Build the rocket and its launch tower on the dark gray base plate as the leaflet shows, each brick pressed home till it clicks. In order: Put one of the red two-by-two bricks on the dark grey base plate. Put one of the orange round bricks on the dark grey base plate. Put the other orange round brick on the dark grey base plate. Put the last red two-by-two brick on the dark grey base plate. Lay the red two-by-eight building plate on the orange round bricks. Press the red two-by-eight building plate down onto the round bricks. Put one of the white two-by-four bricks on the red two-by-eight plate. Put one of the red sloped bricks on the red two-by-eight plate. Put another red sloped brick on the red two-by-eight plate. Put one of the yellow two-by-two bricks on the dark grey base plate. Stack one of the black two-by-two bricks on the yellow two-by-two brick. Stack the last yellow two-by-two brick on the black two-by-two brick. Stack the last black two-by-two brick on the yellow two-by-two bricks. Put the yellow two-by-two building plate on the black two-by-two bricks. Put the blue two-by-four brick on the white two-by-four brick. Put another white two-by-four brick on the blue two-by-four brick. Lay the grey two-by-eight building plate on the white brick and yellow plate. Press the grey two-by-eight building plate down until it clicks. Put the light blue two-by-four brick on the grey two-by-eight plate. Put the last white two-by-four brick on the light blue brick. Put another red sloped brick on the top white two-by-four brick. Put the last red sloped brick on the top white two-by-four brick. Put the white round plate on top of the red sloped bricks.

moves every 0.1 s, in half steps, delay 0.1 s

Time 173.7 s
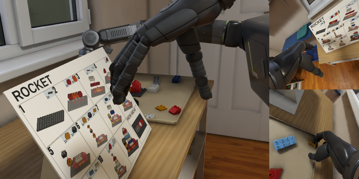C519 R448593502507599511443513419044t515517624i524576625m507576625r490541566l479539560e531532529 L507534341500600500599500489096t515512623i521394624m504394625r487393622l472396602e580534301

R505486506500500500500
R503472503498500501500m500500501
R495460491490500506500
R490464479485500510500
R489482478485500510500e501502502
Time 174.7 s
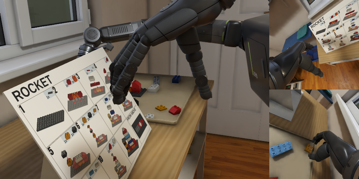C519 R445588498500600500443500418043t515517624i524576625m507576626r490541566l479539560e532531532 L507534341500600500599500489096t515512623i521394624m504394625r487393622l472396602e580534301

hold
R500498500500502500500
R499502498
R497508497501504502500
R499516498
R502524499
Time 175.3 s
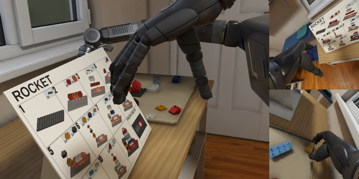C519 R445589498500600500442500419043t515517624i524576625m507576626r490541566l479539560e532532531 L507534341500600500599500489096t515512623i521394624m504394625r487393622l472396602e580534301

R503530500
R503530500
R501526502t500503500i500498500m500497500
R501518502t500505500i500496500m500494500
R501512502t500505500i500496500
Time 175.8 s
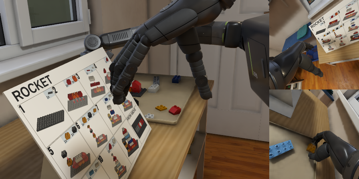C519 R444595497500600501441500419042t515518624i524575625m507575626r490541566l479539560e532535531 L507534341500600500599500489096t515512623i521394624m504394625r487393622l472396602e580534301

Rt500504500i500496500m500494500
R502502499t500504500i500496500m500494500
Rt500504500i500496500m500494500
Rt500499500i500496500m500499499
Ri500496500m500500499
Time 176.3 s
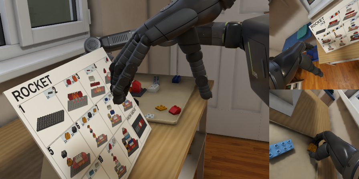C519 R444597497500600501441500419029t515523625i524569625m507567626r490541566l479539560e532537531 L507534341500600500599500489096t515512623i521394624m504394625r487393622l472396602e580534301

R501496502t500501500i500501500m500498499
R505478506t501515497i499496499m499492498r500500499l500500499
R510458518498498501500t502528492i498490497m499487495r500500497l501500497
R530448551498492501500t503535487i498484495m499483493e521472540
R547456583500486500500i498484495r500500497l501501497e535476557
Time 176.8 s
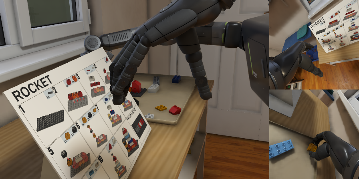C519 R445594498500600501442500419027t515525624i523567625m506566625r490541564l479539559e532535532 L507534341500600500599500489096t515512623i521394624m504394625r487393622l472396602e580534301

R559464607499482498500i498483495m499482493r500500497l501500497e543484563
R561468613499478498500l500500498e543494558
R562468610499476498500m500482492r499500497l500500498e537496547
R562470610500476500500e535496541
R559468607500478500500r500501497l500501498
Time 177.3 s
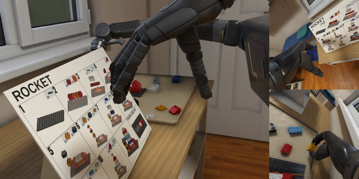C519 R457586521499600500454500411025t515526624i523567625m506565626r490540560l479539554e542531546 L507534341500600500599500489096t515512623i521394624m504394625r487393622l472396602e580534301

R557472601500482500500
R545488578500486497500
R531504555500492497500r499501498l500501499
R516514528
R508512512500498500500
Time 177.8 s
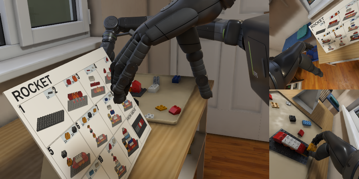C519 R468582541500600500467500406025t515525624i524566625m507565626r490541557l479540552e548531552 L507534341500600500599500489096t515512623i521394624m504394625r487393622l472396602e580534301

R503506500r500502499l500501499
hold
hold
hold
hold
